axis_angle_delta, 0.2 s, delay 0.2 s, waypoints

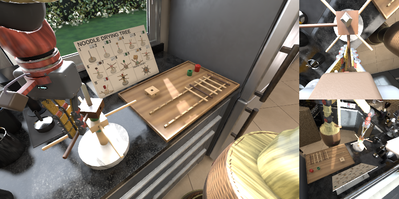R 421 417 225, 0 0 -100, -66 -75 0, 9. Camera 115 404 536, 61 -43 -67, -58 -81 -1

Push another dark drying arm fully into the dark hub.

position: 0.0 0.0 0.0; rotation: 0.03 -0.66 0.75 0.7; gripper: 2.2
